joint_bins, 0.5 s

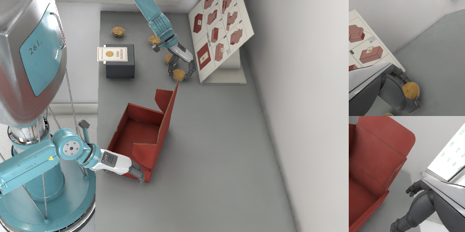R joints 7 44 -35 123 5 -59 59, 419 -202 916, 17 17 -97, 98 -3 17, 84, tips 15 -3 125, 21 97 125, 4 96 125. L joints 45 54 -81 76 34 -20 66, 494 347 800, 2 -21 -98, -99 -11 0, 45, tips 16 -11 124, 21 -70 126, 4 -70 126. Torso joints 407. Base. Camera 567 -756 1956, -4 61 -79, 97 20 11

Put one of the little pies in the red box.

128 128 128 128 128 128 128 223 128 128 128 128 128 128 128 128 128 117 148 155 207 91 60 176 75 128 128 128 128 128 128 128 128 128 128 128 128 128
